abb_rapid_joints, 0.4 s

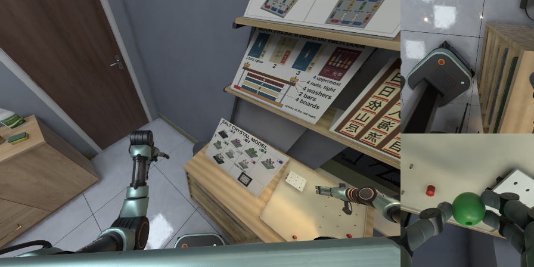R joints -31 66 68 92 -29 -114, 340 -681 874, 42 -8 -91, 18 98 0, 28, tips 0 -23 146, 12 22 147, -12 23 147. L joints 13 -4 100 -5 -113 136, 475 213 966, 0 0 -100, 73 -68 0, 126, tips 0 75 145, 12 -74 147, -12 -74 147. Torso joints 861. Base. Camera 130 -6 1619, 65 -3 -76, -4 -100 0
T_ROB_R: MoveAbsJ [-30.9,66.0,68.5,92.4,-28.8,-114.4], vmax, fine, tool0;
T_ROB_R: g_MoveTo 28.1;
T_ROB_R: Set_thumb [0.0,-23.0,145.6];
T_ROB_R: Set_index [11.5,21.7,147.0];
T_ROB_R: Set_middle [-11.5,22.6,146.7];
T_ROB_L: MoveAbsJ [13.1,-4.4,99.8,-4.5,-113.0,136.2], vmax, fine, tool0;
T_ROB_L: g_MoveTo 126.1;
T_ROB_L: Set_thumb [0.0,75.1,145.4];
T_ROB_L: Set_index [11.5,-74.1,146.5];
T_ROB_L: Set_middle [-11.5,-74.1,146.5];
Set_torso [860.6];
Set_base [0.0,0.0,0.0];

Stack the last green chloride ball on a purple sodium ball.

T_ROB_R: MoveAbsJ [-14.4,59.0,73.1,66.1,-42.6,-95.3], vmax, fine, tool0;
T_ROB_R: g_MoveTo 13.2;
T_ROB_R: Set_thumb [0.0,-16.6,143.8];
T_ROB_R: Set_index [11.5,16.8,145.9];
T_ROB_R: Set_middle [-11.5,17.8,145.7];
T_ROB_L: MoveAbsJ [13.0,-4.4,99.9,-4.5,-113.0,136.2], vmax, fine, tool0;
Set_base [-0.1,-0.1,0.0];
